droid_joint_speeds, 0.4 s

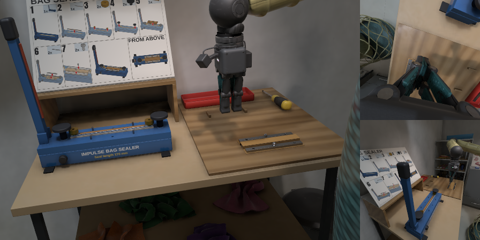R joints 121 57 66 131 -77 -82 16, 545 -211 129, 0 -1 -100, 80 -60 1, 0. Torso joints 534. Base. Camera 80 422 435, 66 -64 -40, -72 -69 -7

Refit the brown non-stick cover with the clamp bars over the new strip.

[0.04, 0.21, -0.08, 0.15, -0.07, -0.02, -0.04, 0.69, 0.000, 0.000, 0.000, 0.000]
